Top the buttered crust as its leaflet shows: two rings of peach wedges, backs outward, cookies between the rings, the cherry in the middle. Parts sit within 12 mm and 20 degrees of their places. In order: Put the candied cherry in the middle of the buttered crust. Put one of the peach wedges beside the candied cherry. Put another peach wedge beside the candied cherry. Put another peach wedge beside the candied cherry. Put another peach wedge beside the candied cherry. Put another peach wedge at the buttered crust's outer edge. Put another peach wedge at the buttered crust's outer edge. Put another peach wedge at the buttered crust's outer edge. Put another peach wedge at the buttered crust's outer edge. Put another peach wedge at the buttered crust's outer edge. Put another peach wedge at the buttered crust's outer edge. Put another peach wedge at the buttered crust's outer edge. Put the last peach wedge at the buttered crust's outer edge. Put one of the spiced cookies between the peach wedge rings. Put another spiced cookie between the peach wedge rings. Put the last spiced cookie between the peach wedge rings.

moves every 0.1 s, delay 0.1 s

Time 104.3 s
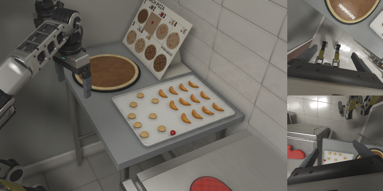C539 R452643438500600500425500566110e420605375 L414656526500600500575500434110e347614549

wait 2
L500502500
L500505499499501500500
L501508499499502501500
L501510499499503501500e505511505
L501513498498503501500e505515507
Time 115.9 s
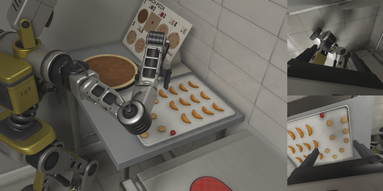C539 R515679482500600500411500454110e498654419 L389763559517597483599484506110e324724525

R514510486500500500460e484491486
R521525479500500500460e475482481
R527540475500500499464e472479481
R529547472
R529547472
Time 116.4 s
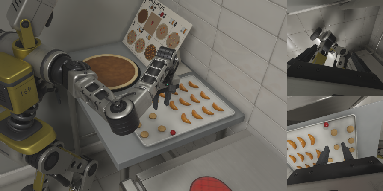C539 R525692472500600500411500455039e489648412 L389763559517597483599484506110e324723525

R526535475
R520522480
R511513489
R504509496
R501505500
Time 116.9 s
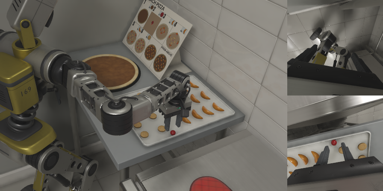C539 R536706462500600500411500454039e486646410 L389763559517597483599484506110e324723525

hold
hold
hold
R501505500
R501511501
R501514500
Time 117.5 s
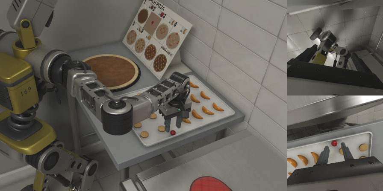C539 R536708462501600500411500455039e486646410 L389763559517597483599484506110e324723525

R500513500
R500510500
R500507500
hold
R500501500
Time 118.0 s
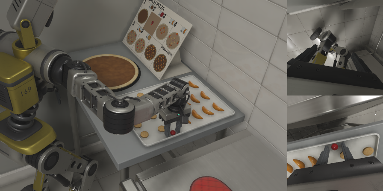C539 R536714463500600500411500455039e487646411 L389763559517597483599484506110e324723525

hold
hold
R500500500500500500497
hold
R500500500500500500497
hold
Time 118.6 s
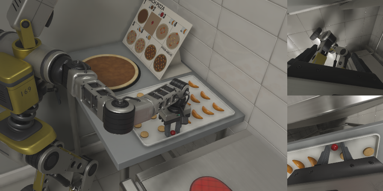C539 R536714462500600500411500455033e487646411 L389763559517597483599484506110e324723525

R500500500500500500497
hold
R500500500500500500497
hold
R500500500500500500497
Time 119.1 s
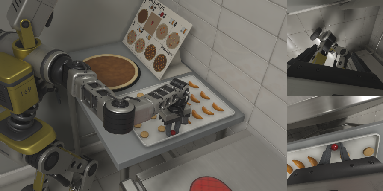C539 R536714462500600500411500455027e487646411 L389763559517597483599484506110e324723525

hold
R500500500500500500497
hold
R500500500500500500497
hold
R500495500500500500497
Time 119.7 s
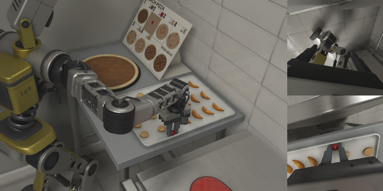C539 R536714462500600500411500455021e487646411 L389763559517597483599484506110e324723525

R500485500e498504498
R495477507500500500497e499503499
R486473520
R476478535
R468489547
